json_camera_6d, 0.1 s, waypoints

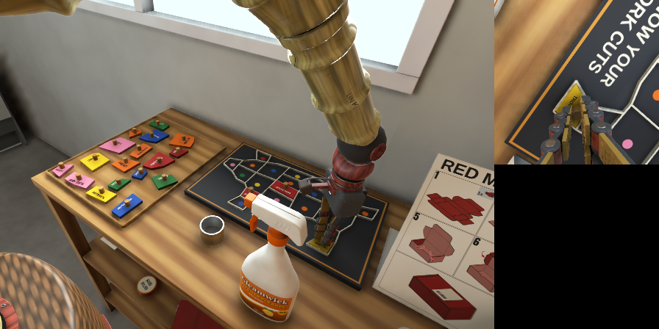R 188 173 672, -5 78 63, -10 -63 77, 10. Base. Camera 1450, 6 -78 -63
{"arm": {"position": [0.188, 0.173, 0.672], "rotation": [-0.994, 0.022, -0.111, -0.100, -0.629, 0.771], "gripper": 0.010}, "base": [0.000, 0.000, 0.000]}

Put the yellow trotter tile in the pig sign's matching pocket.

{"arm": {"position": [0.188, 0.175, 0.673], "rotation": [-0.994, 0.022, -0.111, -0.100, -0.629, 0.771], "gripper": 0.034}, "base": [-0.001, 0.000, 0.000]}
